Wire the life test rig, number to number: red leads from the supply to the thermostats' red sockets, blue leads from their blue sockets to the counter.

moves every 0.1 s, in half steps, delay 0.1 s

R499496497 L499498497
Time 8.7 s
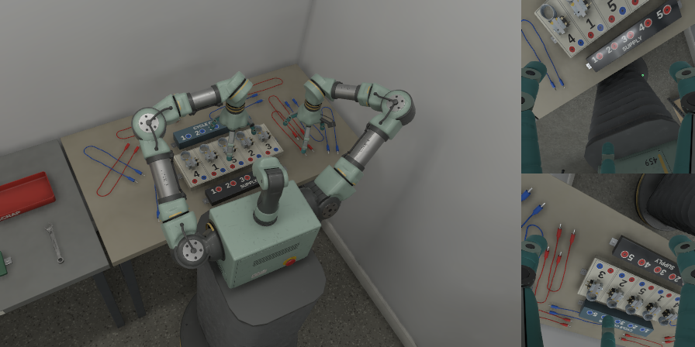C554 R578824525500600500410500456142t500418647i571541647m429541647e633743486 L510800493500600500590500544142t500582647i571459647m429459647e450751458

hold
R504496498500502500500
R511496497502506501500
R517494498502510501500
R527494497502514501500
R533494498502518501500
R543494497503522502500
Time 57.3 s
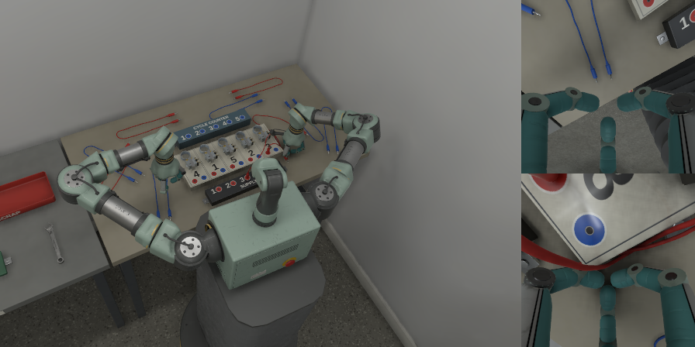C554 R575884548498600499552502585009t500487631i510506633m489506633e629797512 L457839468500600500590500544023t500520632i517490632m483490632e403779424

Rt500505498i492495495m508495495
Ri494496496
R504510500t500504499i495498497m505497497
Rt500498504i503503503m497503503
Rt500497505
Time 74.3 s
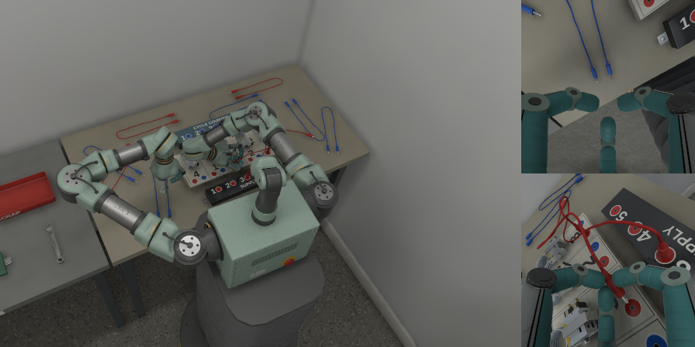C554 R522868523576557530465576445010t500488631i513506632m489504631e535794513 L457839468500600500590500544023t500520632i517490632m483490632e403779424

R501498498
hold
hold
R503498499
R503502499
R498514499
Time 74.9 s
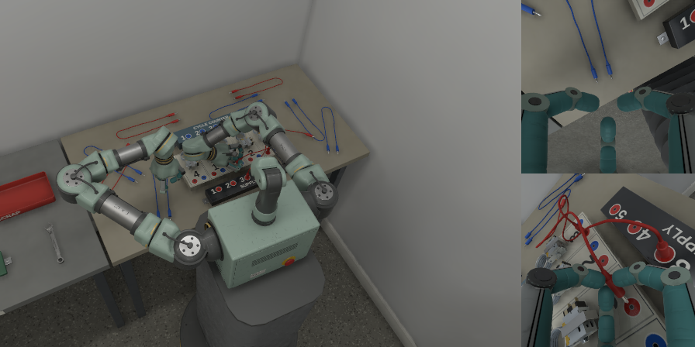C554 R522868523576557530465576445010t500488631i513506632m489504631e535794513 L457839468500600500590500544023t500520632i517490632m483490632e403779424

R494522499
R492522498
R490514497497498501500
R489504496496496500500
R485496494493494501500
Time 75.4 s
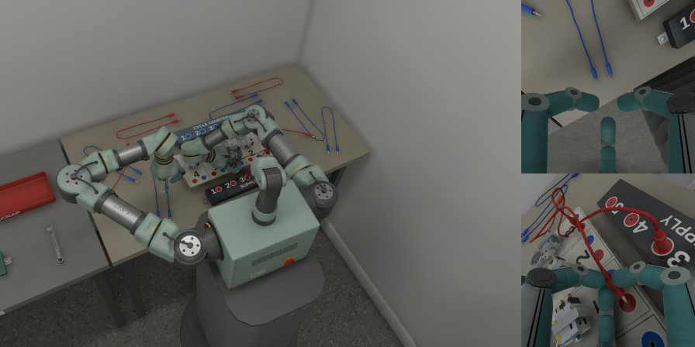C554 R521872522576557530465576445010t500488631i513506632m489504631e533797512 L457839468500600500590500544023t500520632i517490632m483490632e403779424

R480494491488494505500
R474494490483494509500
R471498490478494518500
R474502492478496522500
R483504493481498526500
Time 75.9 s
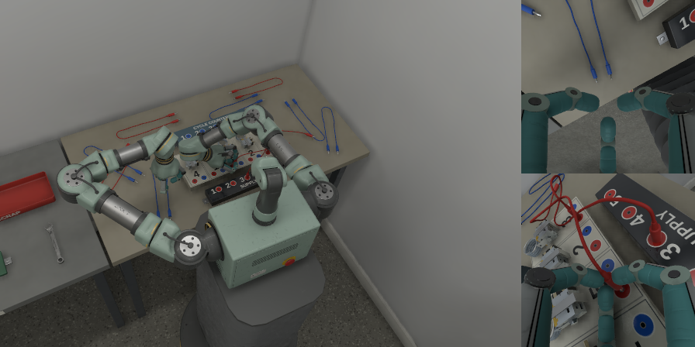C554 R516871521572563528464569437011t500486632i515505633m489503631e533796511 L457839468500600500590500544023t500520632i517490632m483490632e403779424

R496504495486498529500i491498495m501499499
R505504496486500533500
R507502499487500539500
R507502499485500542500
R506502501484500544500i494495495
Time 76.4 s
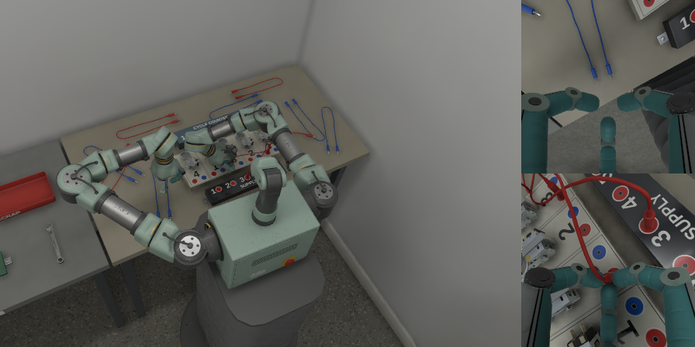C554 R514872520557580520452552429007t500486631i512507632m494504628e544797517 L457839468500600500590500544023t500520632i517490632m483490632e403779424

R507502504483500546500
R504502505482500547500
R505502503484500548500
R504502500485502547500
R507502499486502545500
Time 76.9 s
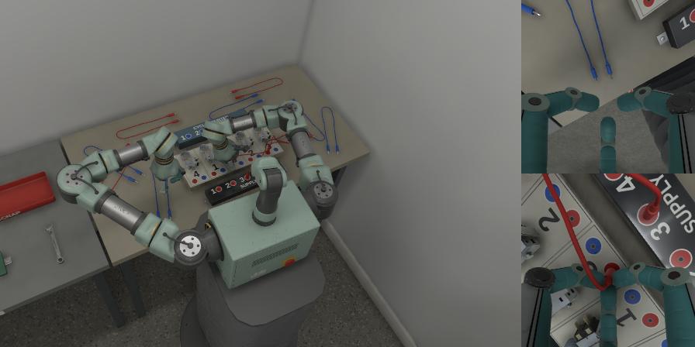C554 R513873520529595510440526424007t500487631i513507632m494504628e565802524 L457839468500600500590500544023t500520632i517490632m483490632e402779424

R508502498486502540500
R511502497487500534500
R511500497491500525500
R509500496
R506500497
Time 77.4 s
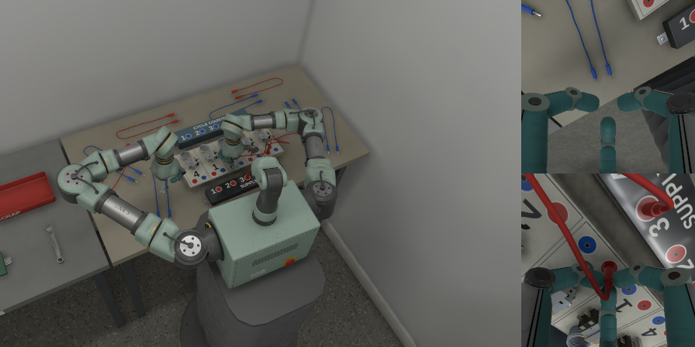C554 R514873520502600500436502423007t500487631i512507631m493504628e583810524 L457839468500600500590500544023t500520632i517490632m483490632e402779424

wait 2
Rt500502499i497496497
Rt500501500i499499500
Rt500499500i501501500m499501500
R505496496t500498500
R505486496i501500500
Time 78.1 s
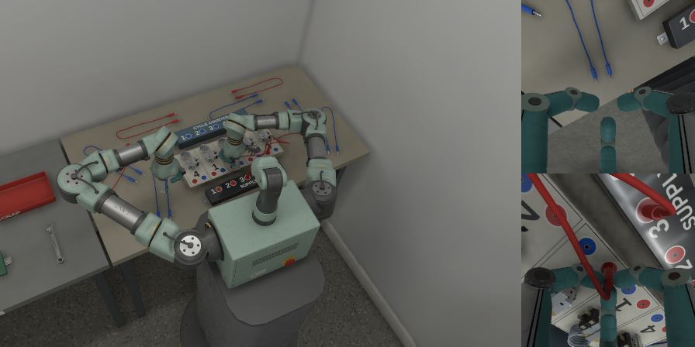C554 R514873520500600499436499423008t500487631i512508632m493505628e585811524 L457839468500600500590500544023t500520632i517490632m483490632e403779424

R504476498t500501501i498498499m499500503
R501476498t500507497i491494494m506496498
Rt500509496i488493492m508494495
R501498498t500508495i489493492m509494493
R501506498t500507496i491494494m508495494
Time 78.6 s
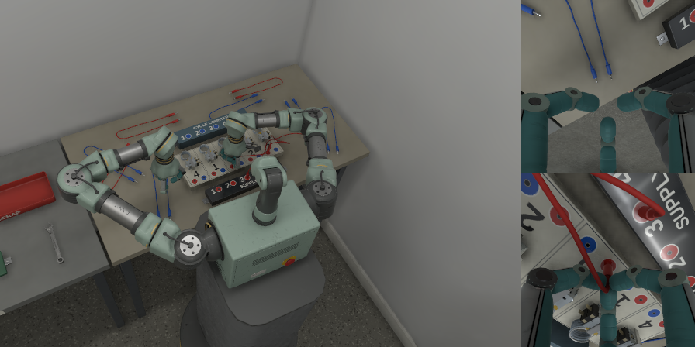C554 R515870520500600499436499424003t500489630i509505629m494504629e585809524 L457839468500600500590500544023t500520632i517490632m483490632e403779424

R501514498t500508496i489494493m510494493
R501520498t500509495i489493492m510494492
R501526498t500510494i488493491m511493491
R503530499i487492490m512493491
R504528498i486492490
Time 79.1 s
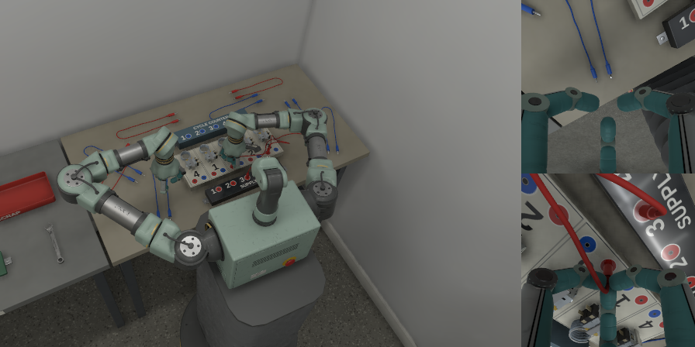C554 R514871520499600500436499424003t500489630i509505630m494504629e585810524 L457838468500600500590500544023t500520632i517490632m483490632e403779424

hold
Ri486492490
hold
hold
R503508499t500507496i489493492m509495493
R501498498t500497500i500500498m498501499
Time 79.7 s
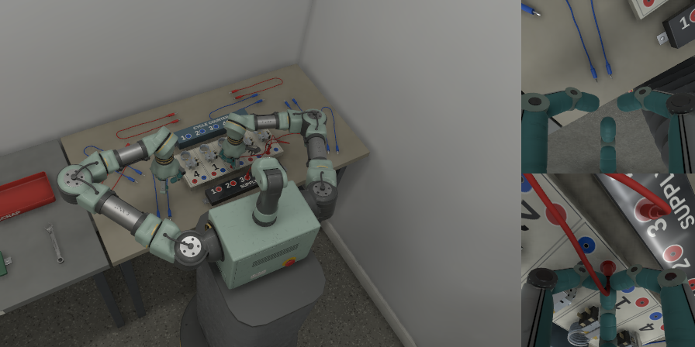C554 R514872520499600500436499424003t500489630i509506630m494504629e585810524 L457839468500600500590500544023t500520632i517490632m483490632e403779424

R500494500t500485502i512507502m485509503
R500488500t500480504i517510503m480512504
R501476498t500483504i518510504m481511504
R504462498i510505502m490506502
R512440502i504502500m496502500
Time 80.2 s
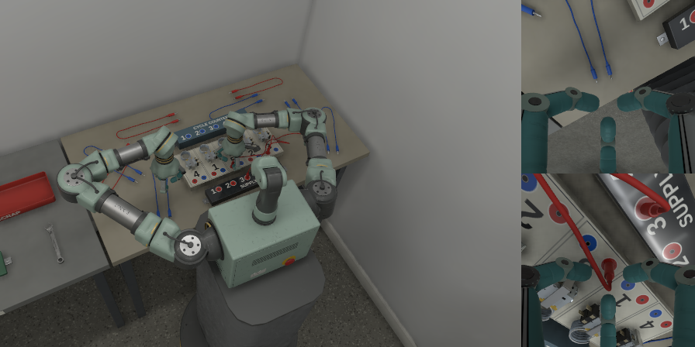C554 R514870520500600499436499424042t500470634i525514633m476514633e584809524 L457839468500600500590500544023t500520632i517490632m483490632e403779424

R527422513501498503500t500500499
R560412532499496502500
R593414551500486500500t500502499i496498500m504498500
R614428563500462500500t500510499i491495500m509495500
R619446566500434500500t500510500i491495500m506496500
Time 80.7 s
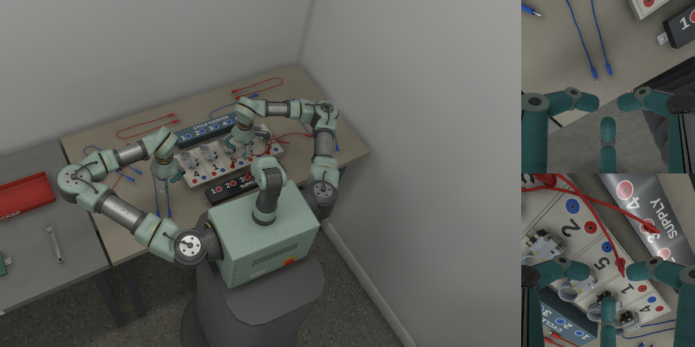C554 R524855526499600499439499421042t500470633i525514633m475514633e593799524 L457839468500600500590500544023t500520632i517490632m483490632e402779424

R609466560500412500500t500505500i496497500m504497500
R597478553502400501500t500503500i497498500m503498500
R586486547502394501500t500499499i498499499m503499499
R581492544503392499500t500506496i489494493m511494493
R576494541503392499500t500501499i497498498m503498498
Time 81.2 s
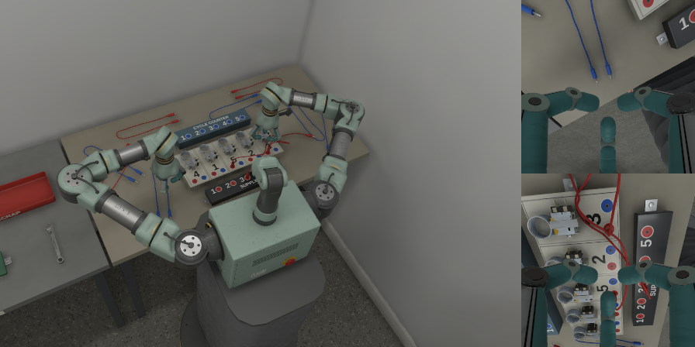C554 R545849538499600499499499400025t500478632i518510632m482510632e613790520 L457839468500600500590500544023t500520632i517490632m483490632e403779424

R572496539503392499500t500508497i490494494m510494494
R571498538500392500500t500499503i505503504m495503504
R569502537500392500500t500498502
R569502537502392501500
R567504536502392501500
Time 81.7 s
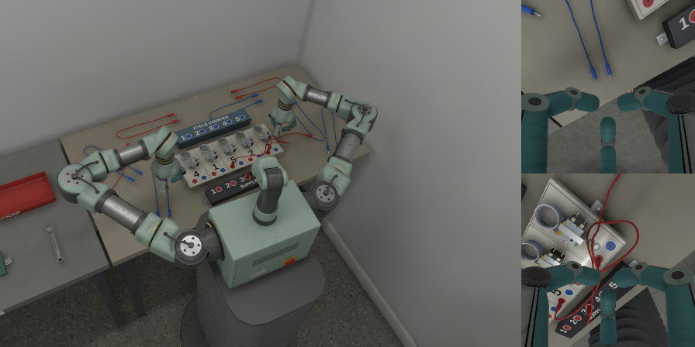C554 R560849547499600499569500428020t500481632i515509632m484509632e622787515 L457839468500600500590500544023t500520632i517490632m483490632e403779424

R565504535502390501500
R565508535503390499500
R565508535503390499500
R564510534502392501500
R564512534500392500500
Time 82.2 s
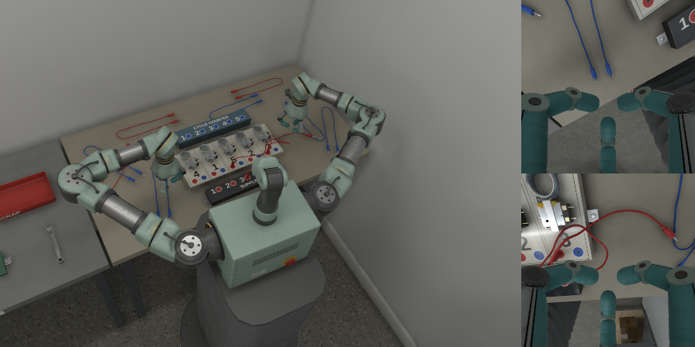C554 R574851555499600499600501498024t500480632i517510633m483510633e629786511 L457839468500600500590500544023t500520632i517490632m483490632e403779424

R565514535500392500500
R565516535503392499500
R567520536502394501500
R571526538502394501500
R572534539500398500500
